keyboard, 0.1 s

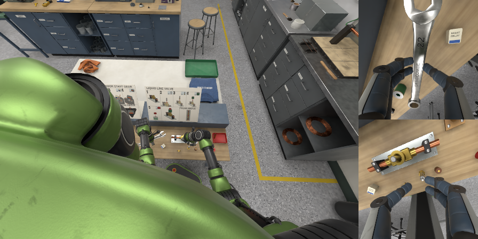R 73 907 259, 0 100 0, 96 0 -29, 26, tips 0 -22 145, 12 21 146, -12 22 147. L -226 944 296, -8 99 14, 42 16 -89, 17, tips 0 17 145, 12 -17 146, -12 -16 146. Base. Head 29 63. Camera 1818, 0 89 45, 100 0 0

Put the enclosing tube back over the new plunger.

R> d1 f5 s2 q1 L> x15
